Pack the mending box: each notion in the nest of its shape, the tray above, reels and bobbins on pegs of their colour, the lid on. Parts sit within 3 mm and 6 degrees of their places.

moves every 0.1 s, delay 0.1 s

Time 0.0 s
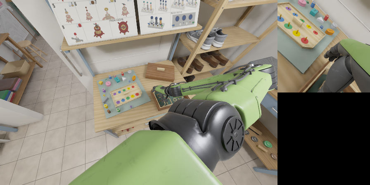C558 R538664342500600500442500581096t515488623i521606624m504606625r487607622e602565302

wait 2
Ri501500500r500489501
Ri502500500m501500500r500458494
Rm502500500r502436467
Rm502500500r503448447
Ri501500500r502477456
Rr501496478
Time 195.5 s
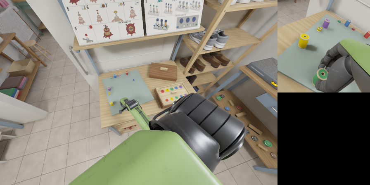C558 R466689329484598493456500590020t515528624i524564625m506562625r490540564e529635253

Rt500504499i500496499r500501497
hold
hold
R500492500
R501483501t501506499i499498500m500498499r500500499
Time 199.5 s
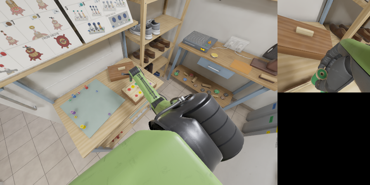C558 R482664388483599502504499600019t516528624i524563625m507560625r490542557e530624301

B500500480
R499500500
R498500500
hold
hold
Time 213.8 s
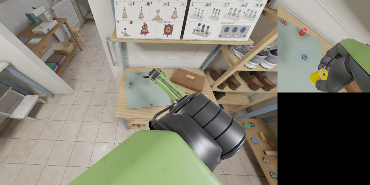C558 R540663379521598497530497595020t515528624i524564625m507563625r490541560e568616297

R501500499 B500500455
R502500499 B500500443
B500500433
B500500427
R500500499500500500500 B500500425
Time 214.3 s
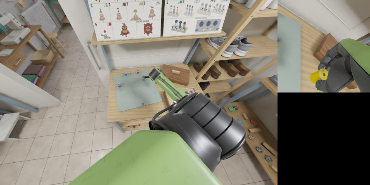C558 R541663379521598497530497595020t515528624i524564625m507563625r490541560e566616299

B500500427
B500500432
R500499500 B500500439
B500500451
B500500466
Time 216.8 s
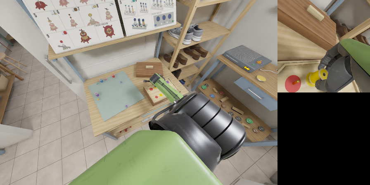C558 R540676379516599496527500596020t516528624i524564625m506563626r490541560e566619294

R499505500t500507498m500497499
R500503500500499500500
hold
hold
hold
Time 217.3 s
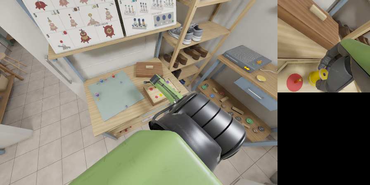C558 R540677379516599496524500597020t515529624i524564625m506563626r490542559e566619294

Rt500503499i500498499m500499499
Rt500500501i500499500m500499500
Rt500499500i500502500m500502500
Rt500498500i500503500m500503500
Rt500497499i500504500m500504500
Rt500494500i500506500m500507500r500499502
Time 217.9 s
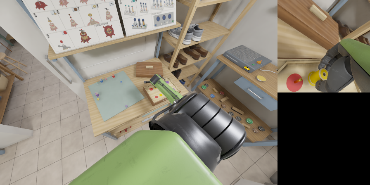C558 R540677379516599496524500597025t514526624i524567625m506566625r490542559e566619294

Rt500496500r500499504
Rr500499505
Rr500499505
hold
R500496499
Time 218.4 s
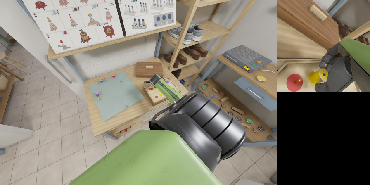C558 R540677379516599496524500597034t514522624i524572625m506572626r490541565e566619294

R499488499501500499500t501499500r500500501
R497478499502499498500
R493469499503498498500
R484465497503497499500
R472464496502496501500
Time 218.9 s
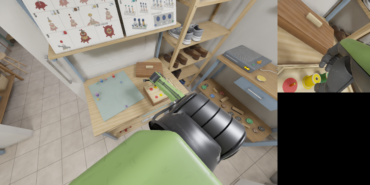C558 R538667378518598500522496597035t515521624i524572625m506572626r490540566e568618294

R461467495501495504500
R454471495500494505500
R450476495499493506500
R448480495498491506500
R447483494498489506500
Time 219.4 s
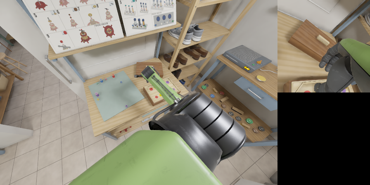C558 R516652376510599502512496599035t515521624i524572625m506572626r490540566e560621297

R446485494498487506500
R446486494498486505500
R445487494498485505500
R445488494499485505500
R446489494499485504500
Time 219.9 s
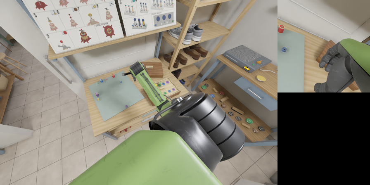C558 R488644373501600501488500599035t515521624i524572625m506572626r490540566e538626298

R445489493499485504500
R445490493499486504500
R445490494499486504500
R444490494498486504500
R444490494498487504500
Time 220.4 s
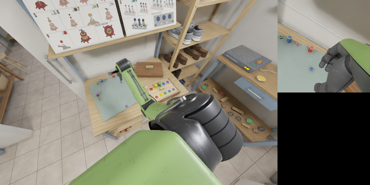C558 R460638371495600498462500593035t515521624i524572625m506572626r490540566e515625298

R445490494498488503500
R445489494498488503500
R445488494498489503500
R445488494498490503500
R446488494498491503500
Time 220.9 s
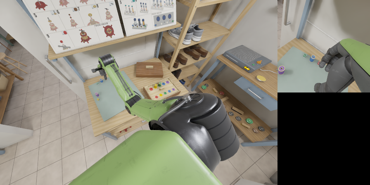C558 R431633368491599492443501582035t515521624i524572625m506572626r490540566e494616300

R448488494498492503500
R452488494499493502500
R457488495500494502500
R463489495500495502500
R474491496500496501500
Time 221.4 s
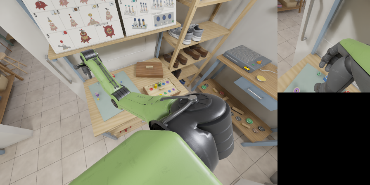C558 R406627365489599488432501574035t515521624i524572625m506572626r490540566e478602303

R488495498
R497499499
hold
hold
hold
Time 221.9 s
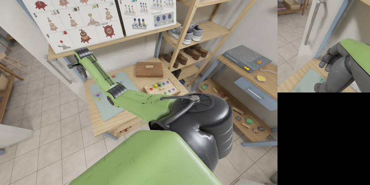C558 R401625364488599488430501572035t515521624i524572625m506572626r490540566e474597304

hold
R500503500
R500508500e500509500
R501514500e500516500
R500518500e500521500
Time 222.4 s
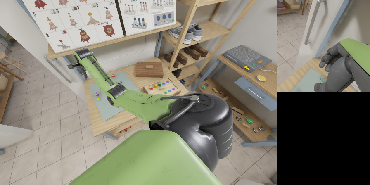C558 R401626364488599488430501572035t515521624i524572625m506572626r490540566e475596304

R500522501e500522500
R500528500e501525499
R500528500e501525499
R500526500e501524499
R500523500e500523499
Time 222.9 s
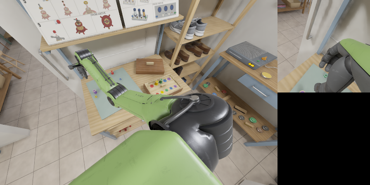C558 R401627364488599488431501572035t515521624i524572625m506572626r490540566e475596304

R500522500e500523499
R500522500e500523500
R500522500e500523500
R500522500e500523500
R500523500e500523500
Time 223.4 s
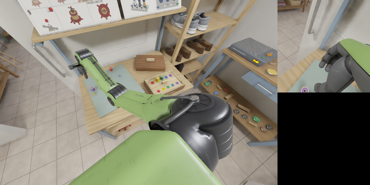C558 R401627364488599488431501572035t515521624i524572625m506572626r490540566e475596304

R500523500e500523500
R499523500e500523500
R500523500e500523500
R500523500e500523499
R500522500e500523499
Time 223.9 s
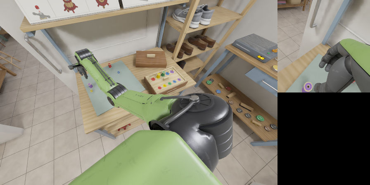C558 R401627364488599488431501572035t515521624i524572625m506572626r490540566e475596304

R500522500e500523500
R500519500e500522500
R500515500e499520500
R500509500e500513500
hold
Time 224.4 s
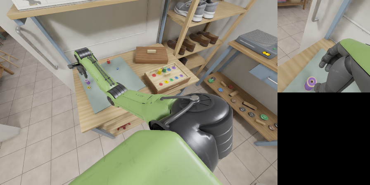C558 R401625364488599488431501572035t515521624i524572625m506572626r490540566e475596304

hold
hold
hold
hold
R497509498500500501500t500495500i500505500m500505500
R494517495
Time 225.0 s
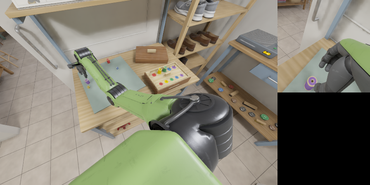C558 R401625364488599488431501572035t515521624i524572625m506572626r490540566e475597304

R495523496
R498523499
R501521500
R501516500
R500511500
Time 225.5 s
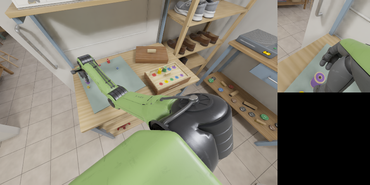C558 R399636363487598488430500572045t515517624i524577625m506577626r490540566e476600302

R499508500
hold
hold
hold
R501500500t500506500i500495500m500494500
hold
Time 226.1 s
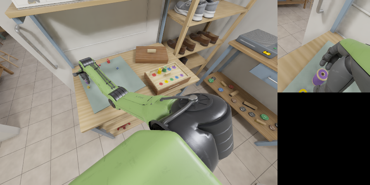C558 R399639363487598488431500572045t515517624i524577625m506577626r490540566e476600302

Ri500495500m500494500
Rt500504500i500495500m500494500
Rt500504500i500495500m500494500
Ri500495500m500494500
Rt500504500i500495500m500494500
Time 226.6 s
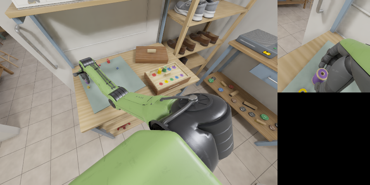C558 R399639363487598488431500572029t515524624i524569625m506567626r490540566e476600302

Rt500504500i500495500m500494500
Rt500504500i500495500m500494499
Rt500501500i499499500m500499499
Rt500505499i499498499m500498499r500500499
Rt500508498i499497499m500498499r500500497
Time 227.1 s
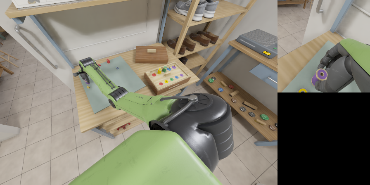C558 R399639363487598488431500572021t515526625i524564626m506561626r490540566e476600302

hold
Rt501508498i499495499m500496499r500500497
Rr500500497
hold
Rr500500497
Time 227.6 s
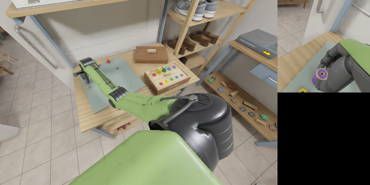C558 R399639363487598488431500572019t515528624i524564626m506561626r490541562e476600302

R500496500
R500488500
R503479502499502501500r500501498
R510473506499505501500
R521474513498508501500
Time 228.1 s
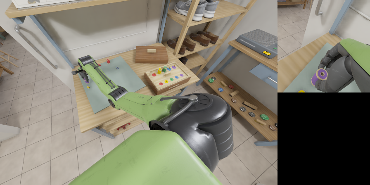C558 R400634363487598488431500573019t515528624i524564626m506561626r490541559e476600302

R533477520499510500500
R541482525499512500500
R545486527500513499500
R547489528500514499500
R547490528500515499500
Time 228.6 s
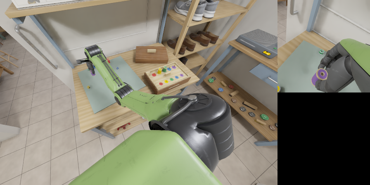C558 R417623374484598489446500584019t515528624i524564626m506561626r490542557e483603307

R547491528500515499500
R547492528501515499500
R547492529500516499500
R547492529500516499500
R546491528500515499500
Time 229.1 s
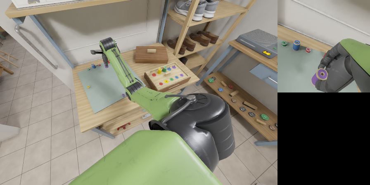C558 R441619388483598494471501596019t515528624i524564626m506561626r490542557e496605315

R542491525500514499500
R538491522500513500500
R533492519501511500500
R524494513501508500500
R512497506
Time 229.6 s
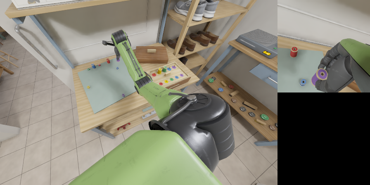C558 R462614401482598499496500600019t515528624i524564626m506561626r490542557e507603323

hold
hold
hold
hold
hold
R501500500
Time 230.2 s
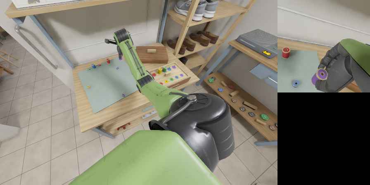C558 R465614402483598500499500600019t515528624i524564626m506561626r490542557e509602324

hold
R500500500
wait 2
Rt500507499m500497499r500501500 B500500497
B500500487
B500500473
R502500500500500500500 B500500459
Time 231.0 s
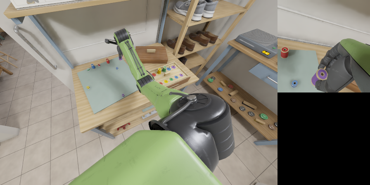C558 R465614402483598500499500600019t515528625i524564626m506561626r490542557e509602324

B500500448
R502500500 B500500437
B500500430
B500500425
B500500423
